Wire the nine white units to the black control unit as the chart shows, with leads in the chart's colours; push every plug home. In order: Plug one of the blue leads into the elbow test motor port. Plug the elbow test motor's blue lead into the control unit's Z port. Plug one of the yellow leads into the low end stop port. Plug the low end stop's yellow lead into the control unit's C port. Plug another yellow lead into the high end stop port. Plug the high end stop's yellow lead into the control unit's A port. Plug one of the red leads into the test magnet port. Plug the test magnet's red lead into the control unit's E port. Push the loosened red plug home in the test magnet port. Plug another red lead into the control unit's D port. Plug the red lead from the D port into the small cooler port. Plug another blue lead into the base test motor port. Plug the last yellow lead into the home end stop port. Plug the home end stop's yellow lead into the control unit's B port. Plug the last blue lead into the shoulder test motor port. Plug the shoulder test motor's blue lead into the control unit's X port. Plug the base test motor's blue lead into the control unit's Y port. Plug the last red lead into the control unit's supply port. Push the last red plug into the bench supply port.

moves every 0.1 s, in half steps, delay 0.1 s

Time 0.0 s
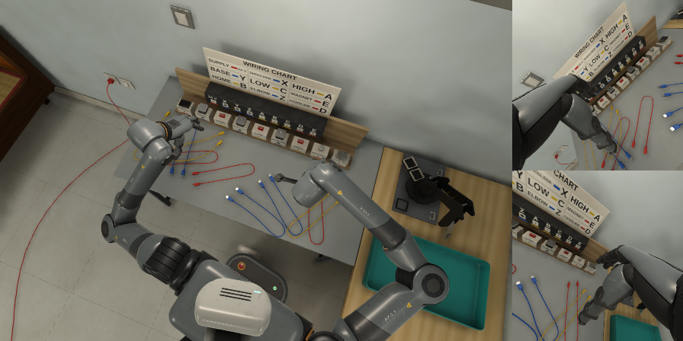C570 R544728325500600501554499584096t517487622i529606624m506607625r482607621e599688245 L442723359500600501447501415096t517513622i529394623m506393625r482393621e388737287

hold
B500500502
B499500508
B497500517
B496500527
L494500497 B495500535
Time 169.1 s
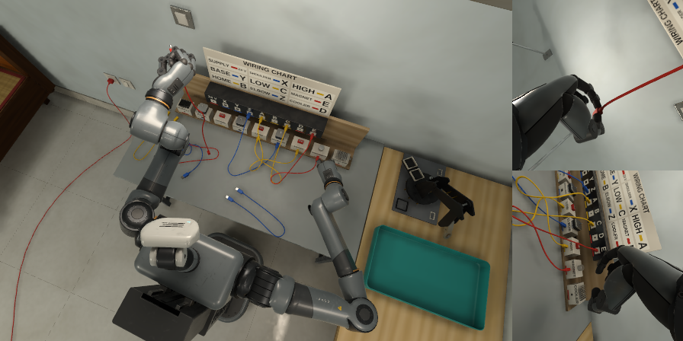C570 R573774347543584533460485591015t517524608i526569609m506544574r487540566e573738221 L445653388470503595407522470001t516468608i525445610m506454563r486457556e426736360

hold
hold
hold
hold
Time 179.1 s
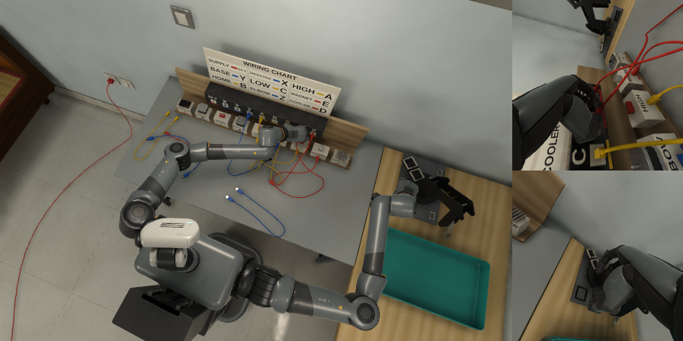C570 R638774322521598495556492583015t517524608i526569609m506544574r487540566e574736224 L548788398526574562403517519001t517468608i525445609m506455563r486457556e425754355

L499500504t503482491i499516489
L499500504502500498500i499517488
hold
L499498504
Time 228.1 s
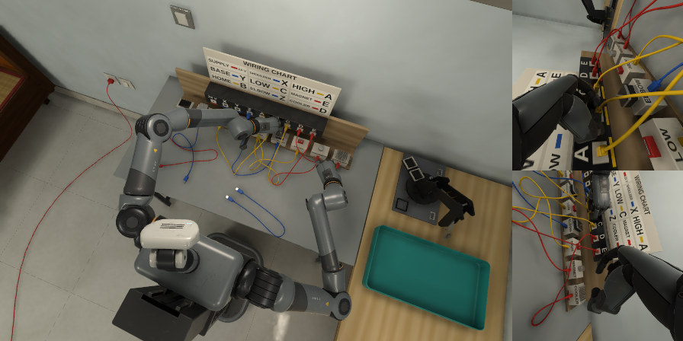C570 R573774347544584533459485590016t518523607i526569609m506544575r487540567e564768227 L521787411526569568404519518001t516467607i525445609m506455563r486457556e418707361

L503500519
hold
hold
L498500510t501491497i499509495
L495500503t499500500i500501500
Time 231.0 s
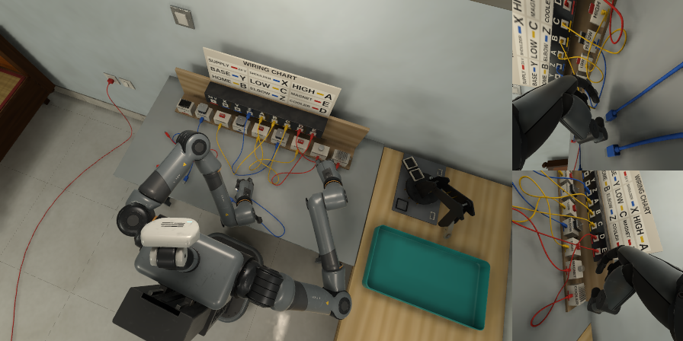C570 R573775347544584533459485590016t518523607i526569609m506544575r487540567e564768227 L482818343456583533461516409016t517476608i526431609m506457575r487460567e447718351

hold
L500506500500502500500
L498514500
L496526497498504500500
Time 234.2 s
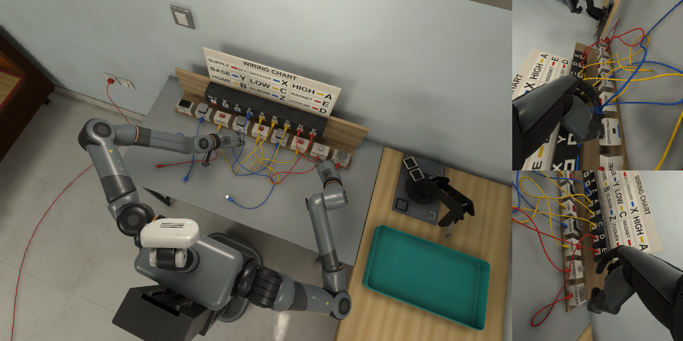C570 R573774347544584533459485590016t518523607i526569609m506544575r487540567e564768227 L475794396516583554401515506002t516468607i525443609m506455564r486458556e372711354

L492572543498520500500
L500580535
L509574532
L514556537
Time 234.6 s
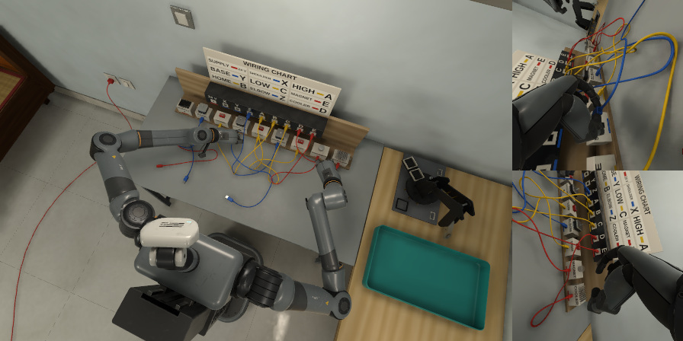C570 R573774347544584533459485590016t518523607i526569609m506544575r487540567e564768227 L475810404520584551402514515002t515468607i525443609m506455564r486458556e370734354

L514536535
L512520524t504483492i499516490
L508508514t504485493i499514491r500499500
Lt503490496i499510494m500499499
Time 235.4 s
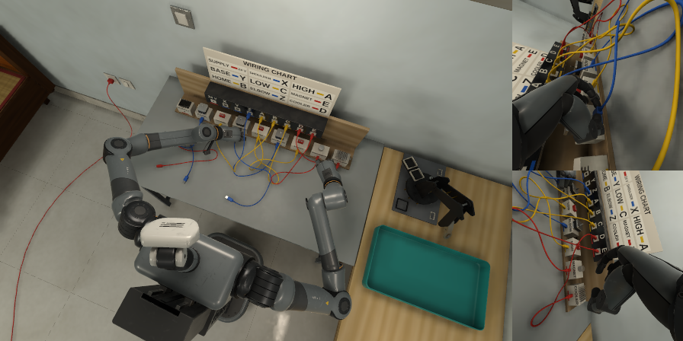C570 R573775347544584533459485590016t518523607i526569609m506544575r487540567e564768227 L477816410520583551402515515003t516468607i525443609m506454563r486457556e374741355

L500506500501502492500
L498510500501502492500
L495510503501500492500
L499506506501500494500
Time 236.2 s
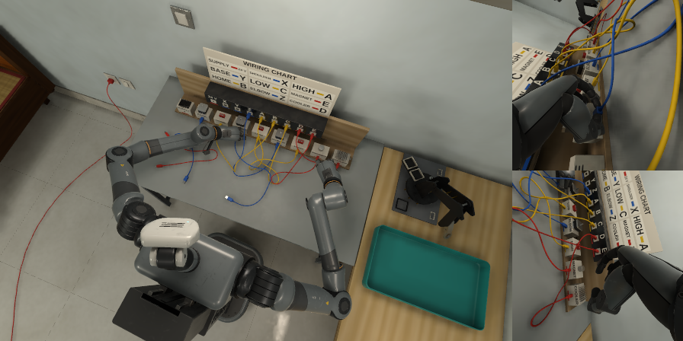C570 R573775347544584533459485590016t518523607i526569609m506544575r487540567e564768227 L478818413526581552404521516003t516468607i525443609m506454563r486457556e372752351

L505498509511500496500
L501500506511500496500
L499498504511500496500t501490496i499510494m500501501
L499500504t501488495i499512493
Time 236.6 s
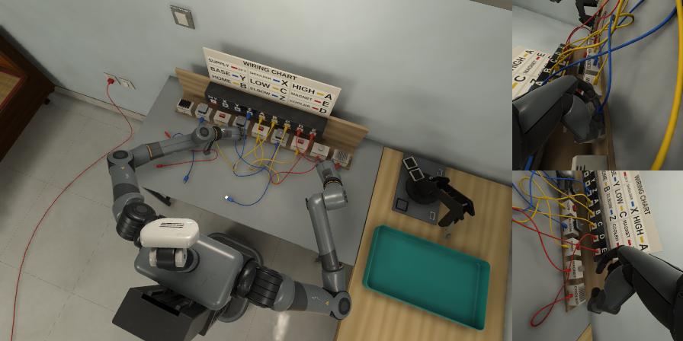C570 R573774347544584533459485590016t518523607i526569609m506544575r487540567e564768227 L478817414529577558404523518003t517468607i525443609m506455563r486457556e371757348

Lt502487494i499513492
Lt502485493i499515491
Lt503483492i499516490
Lt504481491i499517488
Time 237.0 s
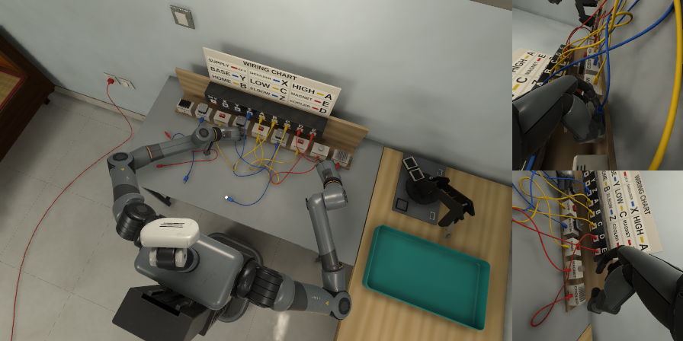C570 R573774347544584533459485590016t518523607i526569609m506544575r487540567e564768227 L478818414529576558404523518003t516468607i525443610m506455564r486457556e371758348

L501498504
L503498509
L504500515
L505500519
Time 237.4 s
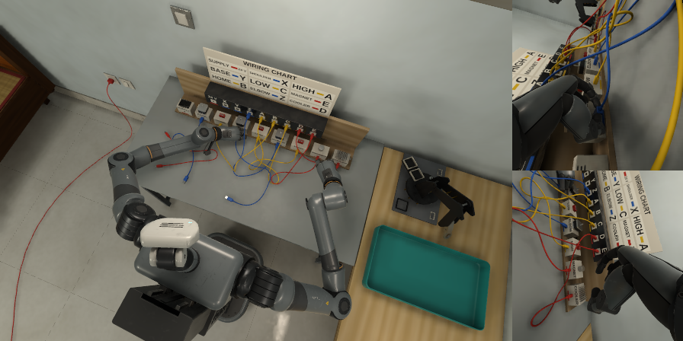C570 R573774347544584533459485590016t518523607i526569609m506544575r487540567e564768227 L479818414529576558404523518003t517468607i525443609m506455564r486457556e372758348

L504498521
L502498521
L502498521
L503500519
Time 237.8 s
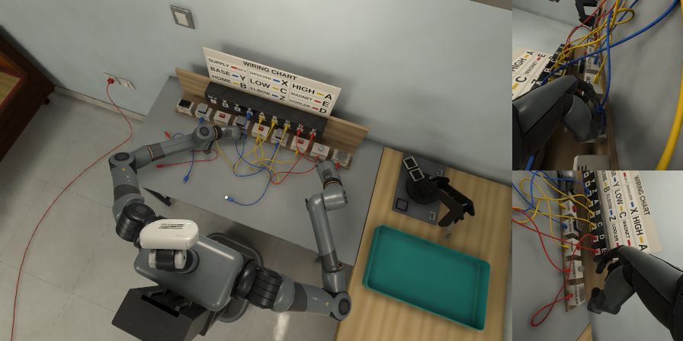C570 R572774347544584533459485590016t518523607i526569609m506544575r487540567e564768227 L479817415529576558404523518003t517468607i525443609m506455564r486457556e373758349

hold
hold
hold
L500500510
L497500506t502486494i499514492
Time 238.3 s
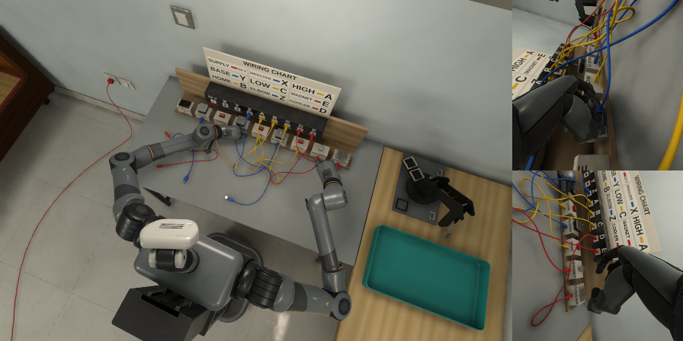C570 R572774347544584533459485590016t518523607i526569609m506544575r487540567e564768227 L479817416529576558404523519003t517468607i525443609m506455564r486457556e373759349

L497500504t501495498i500505498
L498500502t500501500i500499500
Lt500502500
L500500502502500500500t500502500i500498500
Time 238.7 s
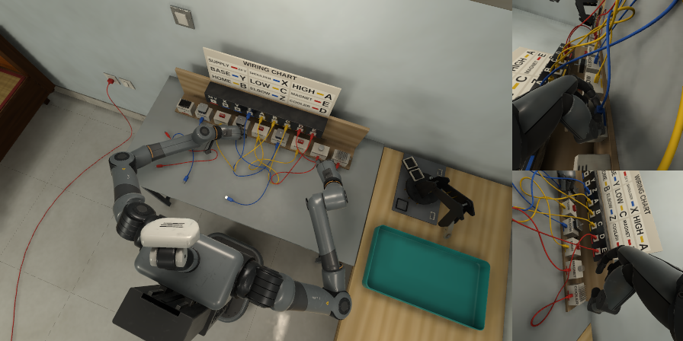C570 R573774347544584533460485590016t518523607i526569609m506544575r487540567e564768227 L479817415529576558404523518004t517469608i525442610m506455564r486457556e372758348

L498500498508502503500t500503500i500498500
L497500493511502504500t501496500i500501499m500501511r501503511
L497502491511502504500t501495500
L499502492510502502500i500501499
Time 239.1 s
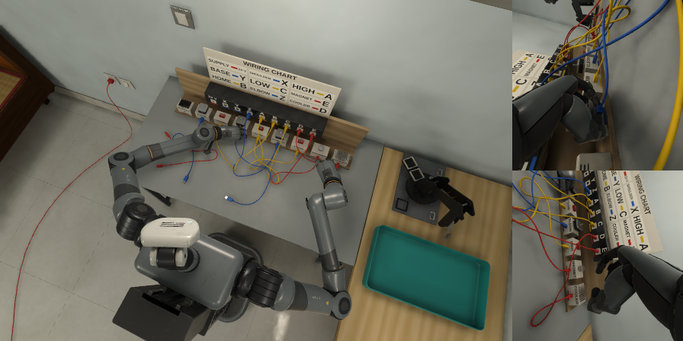C570 R573775347544584533459485590016t518523607i526569609m506544575r487540567e564768227 L478817415528573562404520520006t517471608i525440610m506456566r487458559e372758348

L499502496506502501500t501498499i500504498r500500502
Lt501492496i499510495m500500498r500500498
Lt502486492i499516490m500500497r500500497
Lt503484492i499516490m500500497r500500497
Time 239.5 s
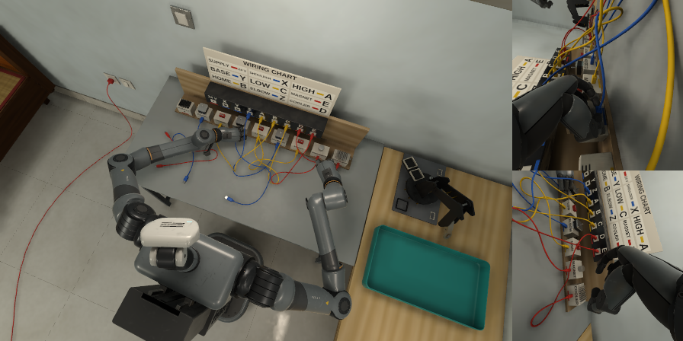C570 R573775347544584533459485590016t518523607i526569609m506544575r487540567e564768227 L478818415528571565404518522002t517467607i525442609m506456573r487460565e371760347

Lt503483492i499517490m500500497r500500497
Lm500500497r500500497
Lm500500497r500500497
Lt504483491i499517489m500500497r500500497
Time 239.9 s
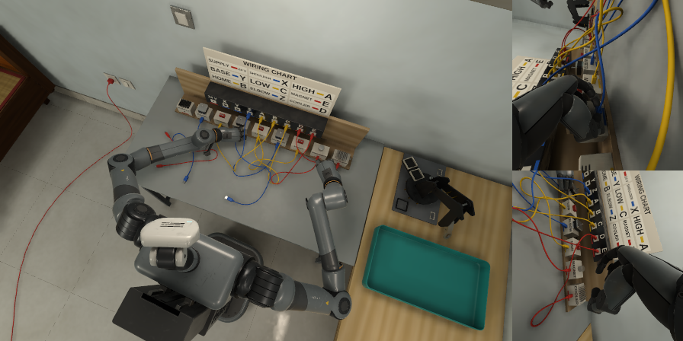C570 R573775347544584533459485590016t518523607i526569609m506544575r487540567e564768227 L478818415528571565404518522002t516467608i525442610m506456569r487460562e371760347

hold
Lm500500497r500499497
hold
L500498502
L501498504500500498500m500499498r500499499
L502498511499500496500
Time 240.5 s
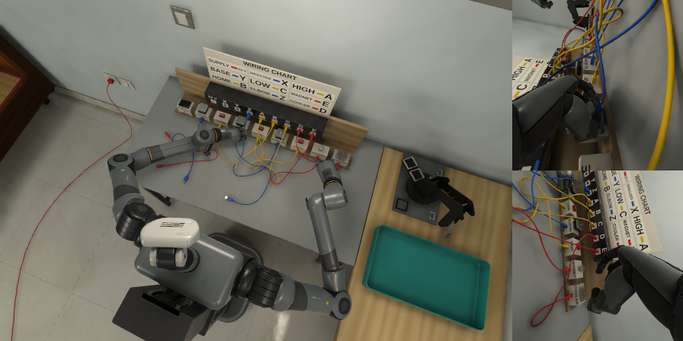C570 R573775347544584533459485590016t518523607i526569609m506544575r487540567e564768227 L478817415528571565404518522002t517467608i525442610m506456565r487459557e371760347

L503500517497500493500
L502500521499500494500
L504498521501500496500
hold
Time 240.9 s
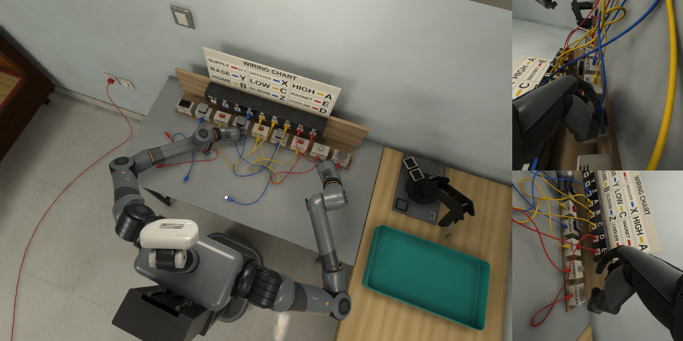C570 R572774347544584533459485590016t518523607i526569609m506544575r487540567e564768227 L479818415532571563405522523002t517467607i525442609m506455563r487458557e372764345

hold
L498500510t502485493i499514491r500499500
L497500504t501494498i500506497
L498500502t500501500i500501500r500501500
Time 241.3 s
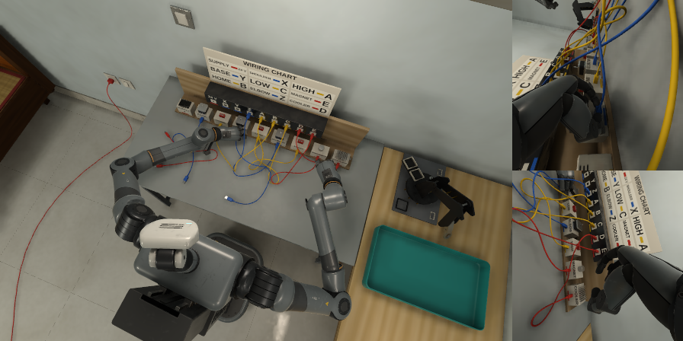C570 R573774347544584533459485590016t518523607i526569609m506544575r487540567e564768227 L479818416532570563405523523002t517467607i525442609m506455563r486457557e372764345

L496500499i500499500r500501500
L491498494t500502500i500498500
L485496483t500502500i500497500
L468494462t500505500i500495499m500500501
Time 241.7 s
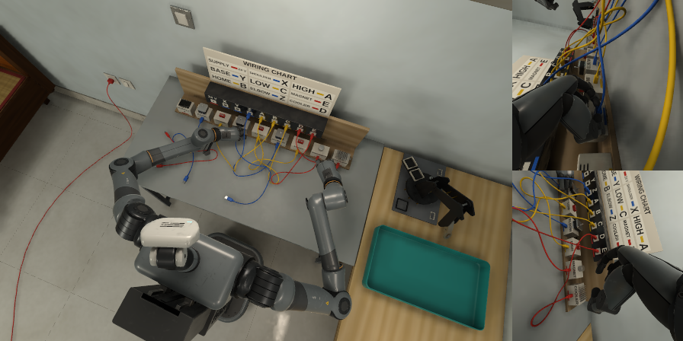C570 R573775347544584533460485590016t518523607i526569609m506544575r487540567e564768227 L478817415532570564405523522006t517469607i525440610m506455563r487458557e369763344

L453490445t500507500i501490499m500501505r500501505
L443488431t501505500i501493499m500500506
L441486429t500501500i500498500m500500506r500500506
L445480432t500501500i500499500m500500506r500501505
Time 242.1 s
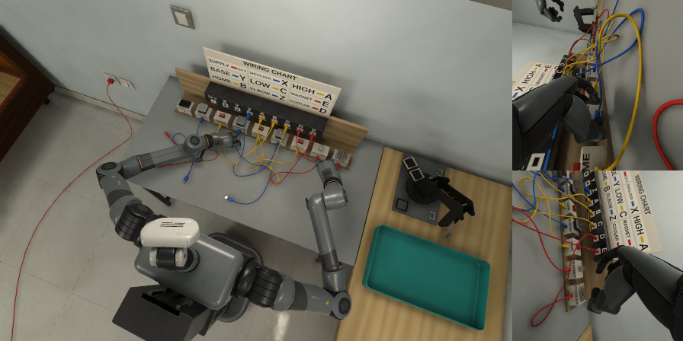C570 R573774347544584533459485590016t518523607i526569609m506544575r487540567e564768227 L467815402532570564405522522016t517476607i526431609m506456569r487459561e355759335

L452470439m500500505r500501504
L465450447498498500500i500499500
L480436454498494500500r500500502
L499442447498480502500m500500501
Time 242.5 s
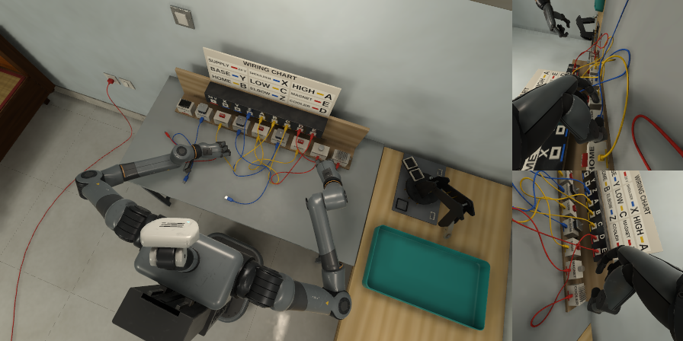C570 R572774347544584533459485590016t518523607i526569609m506544575r487540567e564768227 L458807389531570564405523521017t517476607i526431609m506456574r487460566e345748328

L511458437496462501500
L516482430493448503500
L520504422491438505500
L521516416491434505500
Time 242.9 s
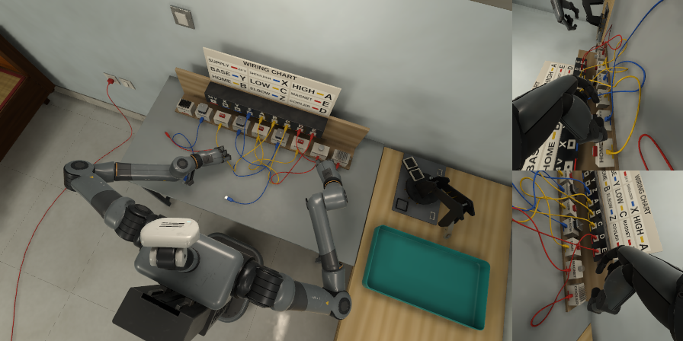C570 R573775347544584533460485590016t518523607i526569609m506544575r487540567e564768227 L459800378515572567403523497017t517476607i526431609m506456575r487460567e346739333

L523518415489430502500e591652516
L525520413490428500500e622666501
L530518410490426500500e646662479
L527516417492432501500e643632462
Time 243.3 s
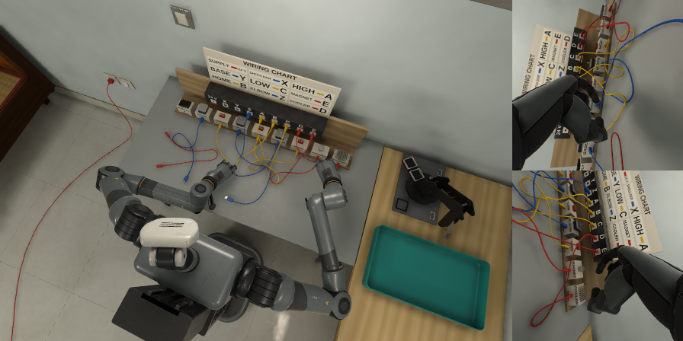C570 R572775347544584533459486590016t518523607i526569609m506544575r487540567e564768227 L463804357478578558421520443017t517476607i526431609m506456575r487460567e371776335

L522512433494444499500e620594452
L520510445494454497500e592592402
L517514448494454497500e578596341
L513528447494452497500e572574322
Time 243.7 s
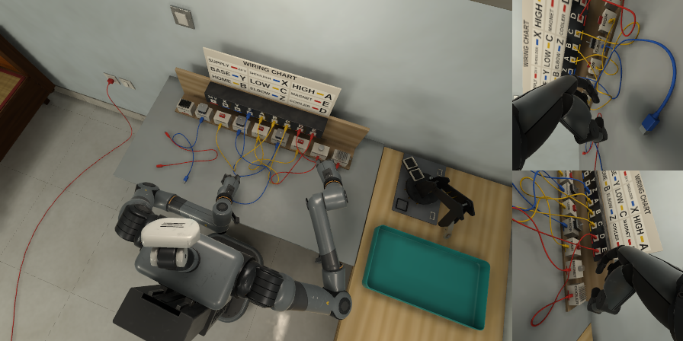C570 R573775347544584533460486590016t518523607i526569609m506544575r487540567e564768227 L467807343459582540450517415017t517476607i526431609m506456575r487460567e392797314

L513540451498458500500e559540350
L509550469500474500500e530518396
L504548489500490500500e504506440
L498528500e497502473
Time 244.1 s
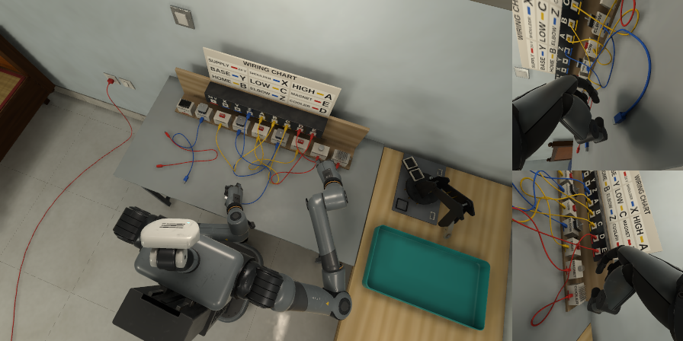C570 R573775347544584533460485590016t518523607i526569609m506544575r487540567e564768227 L469816334451583527473516405017t517476607i526431609m506456575r487460567e400802290

Le497500493
L500500500
hold
hold
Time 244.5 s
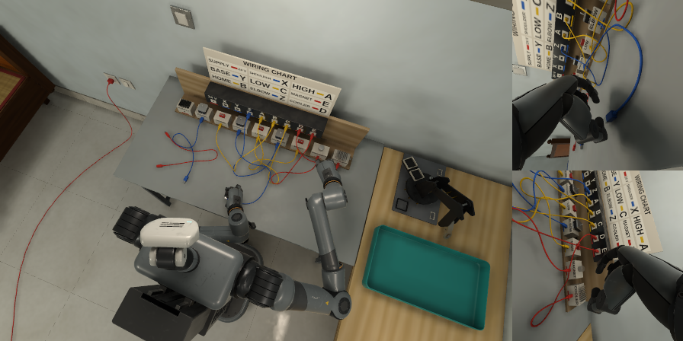C570 R573774347544584533459485590016t518523607i526569609m506544575r487540567e564768227 L469818334451583527473516405017t517476607i526431609m506456575r487460567e400802289

L496510497498500498500
L493520495498502498500
L495528495
L496532497t500497500i500503500
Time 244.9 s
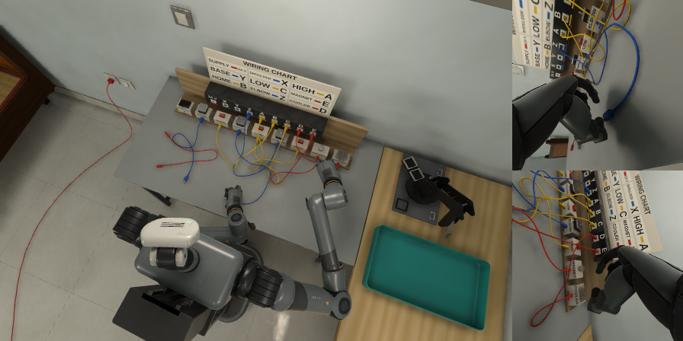C570 R573775347544584533459485590016t518523607i526569609m506544575r487540567e564768227 L468821333452584527473515405017t517476607i526431609m506456575r487460567e397802288

L498526500t500495500i499505500
L500516500
L500508500i499505500
Li499505500
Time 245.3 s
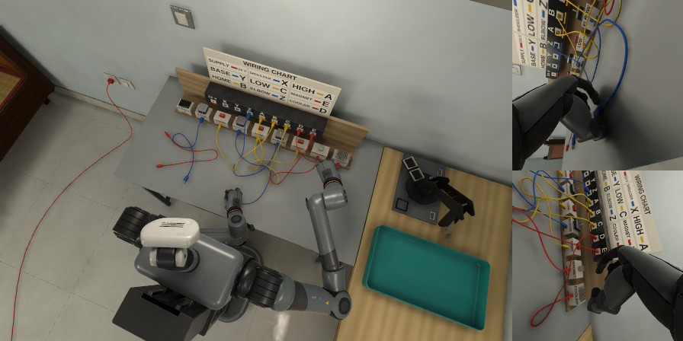C570 R573775347544584533459485590016t518523607i526569609m506544575r487540567e564768227 L468826333452584527473515405010t517472607i526435609m506456575r487460567e396802288

Lt501499500i500505500
L500502500498500500500t501498500i500505500
Lt500497500i499505500
Lt500497500i499505500
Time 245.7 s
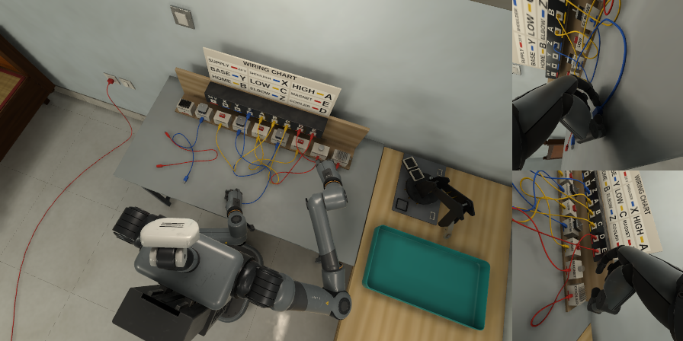C570 R573775347544584533459485590016t518523607i526569609m506544575r487540567e564768227 L468826333453584527473515405005t517470607i525441609m506456575r487460567e396802287

L498502500t501498499i500502499r500500499
Lt502492496i500507495m500500497r500500497
L498500500t502485493i499513492
L500488500m500500497r500500497
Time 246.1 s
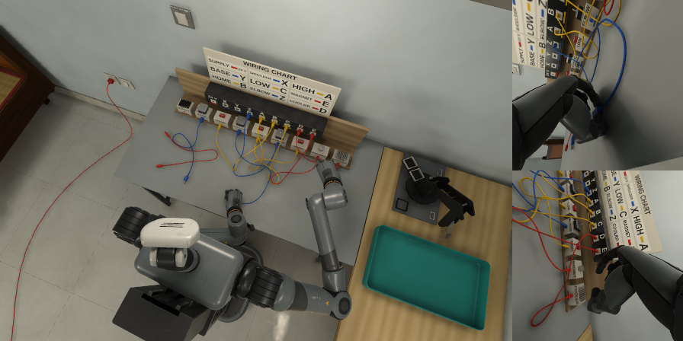C570 R573775347544584533459485590016t518523607i526569609m506544575r487540567e564768227 L468826333453584526473515405003t517469607i525443608m506456573r487460565e396802287

L500472500500502500500t501491496i499508495m500500497r500500497
L499446504500504500500t502495498i500505497m500500497r500500497
L498426514500508500500m500500497r500500497e510500504
L493422539500520500500m500500497r500500497e495500507
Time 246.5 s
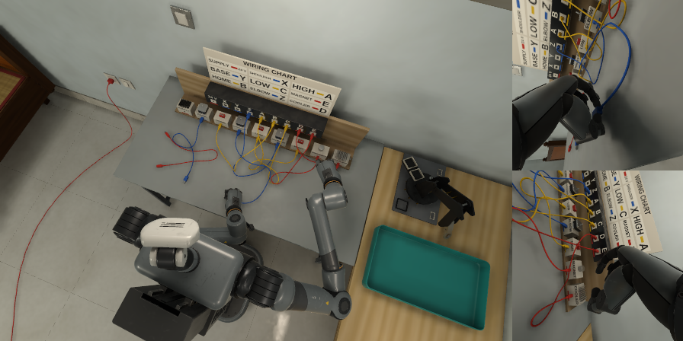C570 R573774347544584533459485590016t518523607i526569609m506544575r487540567e564768227 L468818333453584527471515406003t517469607i525443608m506456569r487460561e397802288

L489434565500536500500t501492497i499508496m500500497
L484450591500550500500t501491497i499509496m500500497r500499498
L481460606502558500500t502489496i499510495m500500497r500499498
L480466614502562500500t502487495i499512494
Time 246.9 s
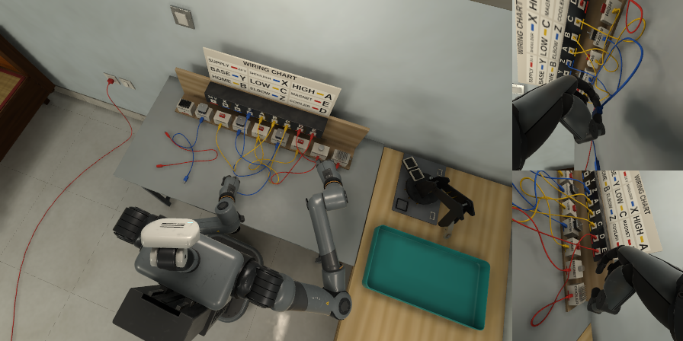C570 R573775347544584533459485590016t518523607i526569609m506544575r487540567e564768227 L466805349463584539444514418003t517469607i525443609m506456566r487459558e387800297

L480468612500562500500t503486494i499513492m500499498r500499499
L480466612500562498500t503484492i499515490
L480466614500564498500t504483491i499516489r500499499e410432572
L480468614500564498500r500499499
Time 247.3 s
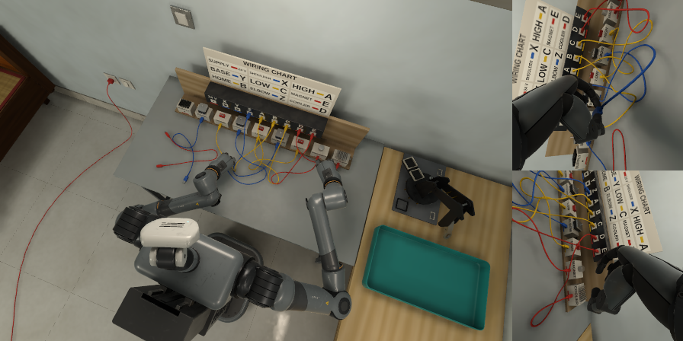C570 R573774347544584533459485590016t518523607i526569609m506544575r487540567e564768227 L462797374483584552414513451003t516468607i525443609m506455563r487458557e369789312

L480470616500562498500
L482470617500558498500
L485470619500554498500e472406580
L492474618498548498500e512442571
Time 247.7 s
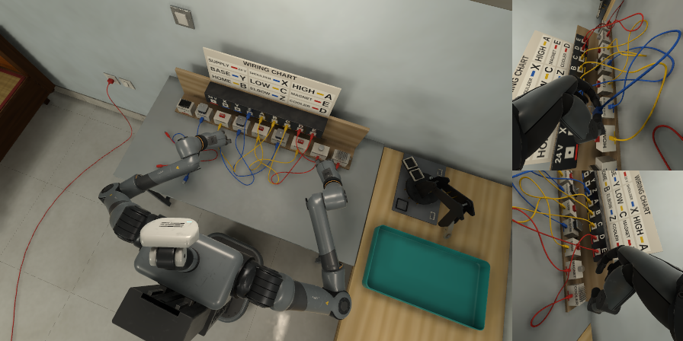C570 R572774347544584533459485590016t518523607i526569609m506544575r487540567e564768227 L459791399507584554401512494003t517468607i525443609m506455563r486457556e358769329

L500478616498540498500e541464570
L509484597498526498500
L514490571500512498500
L515496543
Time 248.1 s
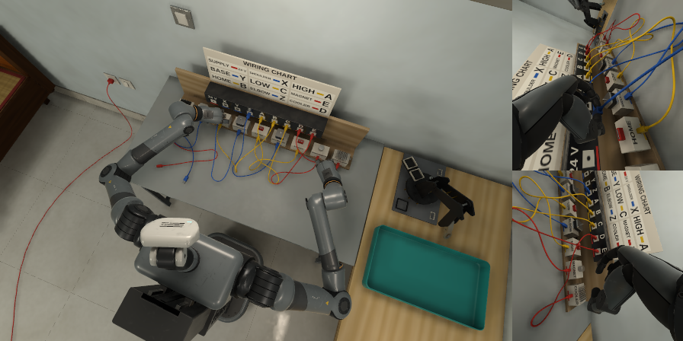C570 R573775347544584533459485590016t518523607i526569609m506544575r487540567e564768227 L460786421521584550403514519003t517468607i525443609m506455563r486457556e367764342

L510500524
L504500513t504483492
Lt503488494i499512492
Lt502492497i499508495m500500499
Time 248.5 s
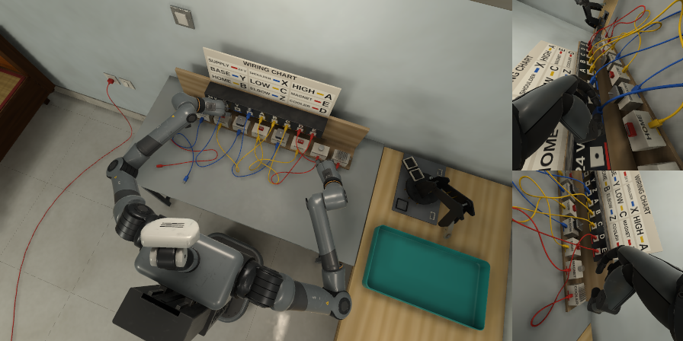C570 R573774347544584533459485590016t518523607i526569609m506544575r487540567e564768227 L462786426522584550403514519003t517468607i525443609m506455563r486457556e370763344

hold
hold
L498502500m500500501
L498506502
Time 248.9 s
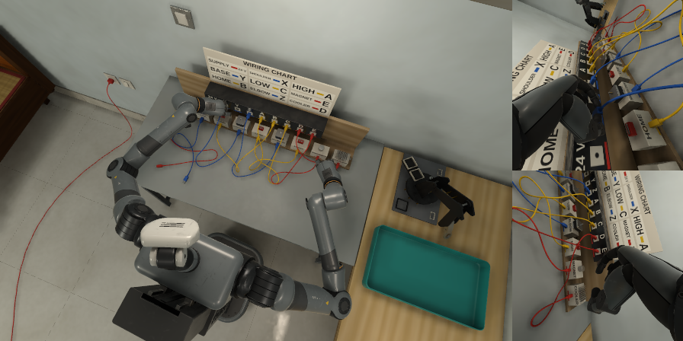C570 R573775347544584533459485590016t518523607i526569609m506544575r487540567e564768227 L462786426522584550403514519003t517469608i525443609m506455562r486457556e370763344

L498508502
L498508502
L499506504
L503502509
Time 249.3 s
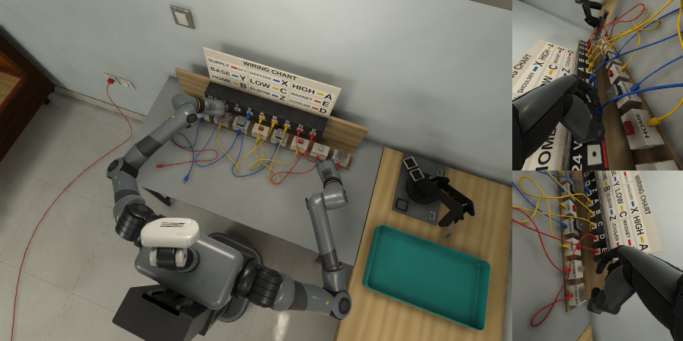C570 R573775347544584533459485590016t518523607i526569609m506544575r487540567e564768227 L461788427522584550403514519003t517469608i525443609m506455563r486457556e370764344

L506500511
L506500513500500498500
L505500509507500497500
L501498506515500495500
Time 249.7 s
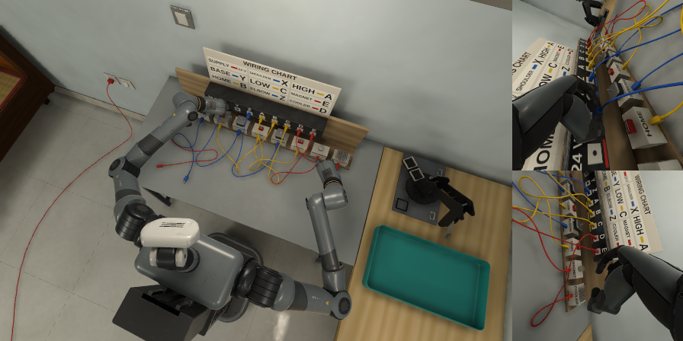C570 R573775347544584533459485590016t518523607i526569609m506544575r487540567e564768227 L463788429523583551403515519003t517469608i525443609m506455563r486457556e372764345

L499498504517500493500
L499498504513500494500t502490496i499510494
L500500502509500497500t503488495i499512493
Lt503486494i499513492
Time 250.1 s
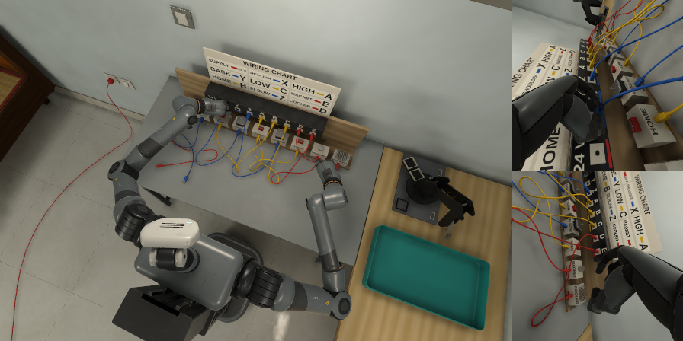C570 R573774347544584533459485590016t518523607i526569609m506544575r487540567e564768227 L463788430526577558404516521003t517469608i525443609m506455563r486457556e370766343

Lt503484493i499515491
Lt504483491i499516489
Lt503483491
L499498506
L501498508
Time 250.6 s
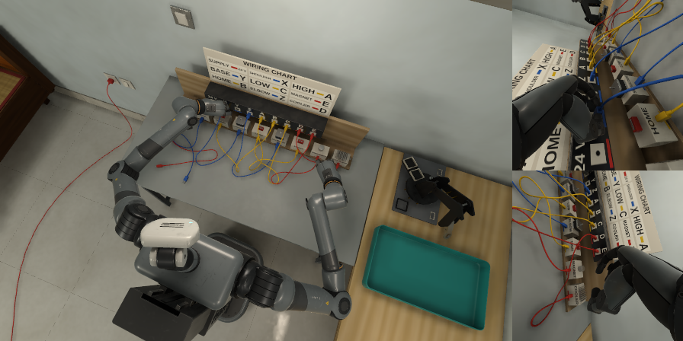C570 R573774347544584533459485590016t518523607i526569609m506544575r487540567e564768227 L463788430526576560404516521003t517468608i525443609m506455563r486457556e370766342

L504498513
L505498517
L505498519
L503498519
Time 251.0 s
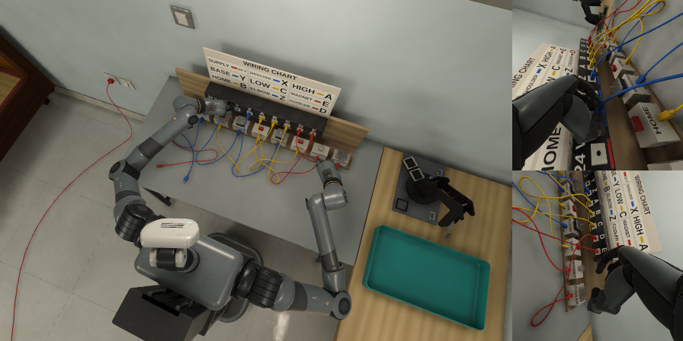C570 R572774347544584533459485590016t518523607i526569609m506544575r487540567e564768227 L464787431526576559404516521003t517468607i525443609m506455563r486457556e372766344

L503500517
hold
L501500516
L504500515
